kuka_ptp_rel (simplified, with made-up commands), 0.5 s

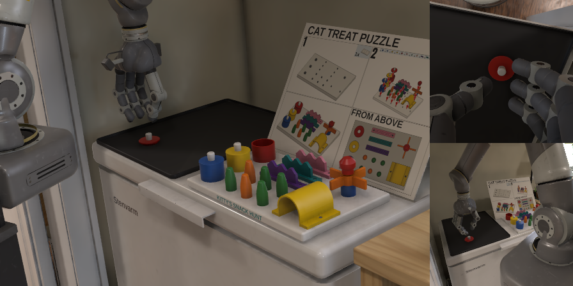R joints 17 20 23 121 -24 49 -76, 505 28 87, 0 0 -100, 23 97 0, 24, tips 0 -25 176, 30 22 178, 0 23 178, -30 22 178. Torso joints 743. Base. Camera -755 -1031 591, 77 53 -35, 54 -84 -9

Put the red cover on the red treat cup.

PTP_REL {A1 -2.09, A2 5.11, A3 -2.04, A4 1.28, A5 -1.59, A6 -7.14, A7 5.20}
GRIP(23.9)
